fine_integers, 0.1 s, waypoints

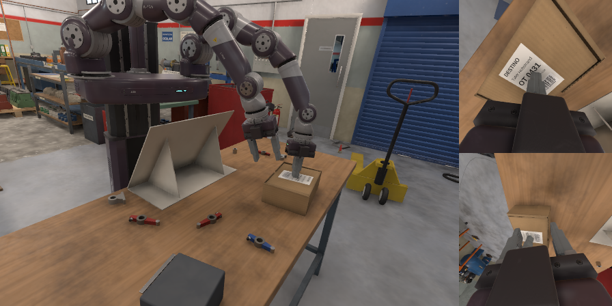R 476 196 189, 19 28 -94, -85 -43 -30, 60. L 483 363 87, 5 -9 -99, -62 -78 4, 0. Base. Camera 937 -358 463, -71 61 -36, 63 77 7
47635,19572,18851,-23985,14381,-270,5974,48345,36258,8731,29000,-10053,1141,0,0,0,0

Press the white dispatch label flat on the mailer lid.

47709,19692,18799,-23996,14430,-224,5973,47742,36073,9567,28984,-10006,1119,0,4,0,-3
